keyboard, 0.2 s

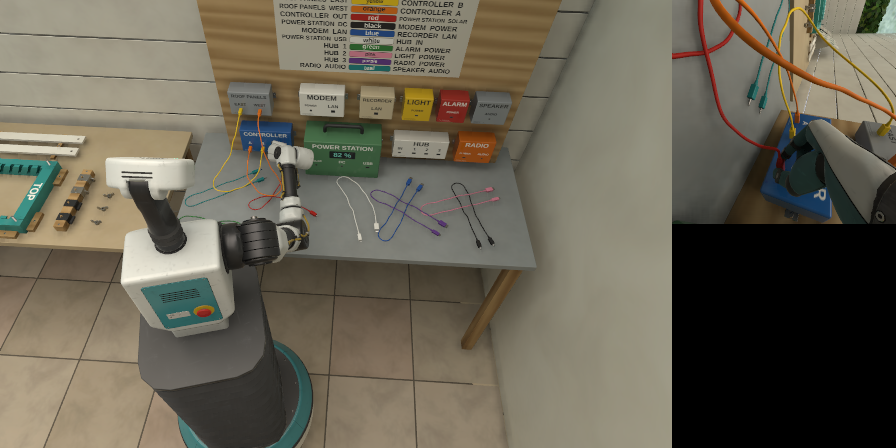R -196 1264 1295, 7 61 79, -100 0 9, 2, tips 15 34 124, 16 57 126, 6 45 64, -10 42 56, -22 41 51. Base. Camera 2168, 1 80 60, 100 -1 0

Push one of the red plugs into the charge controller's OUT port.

> d1 w5 q1 x2
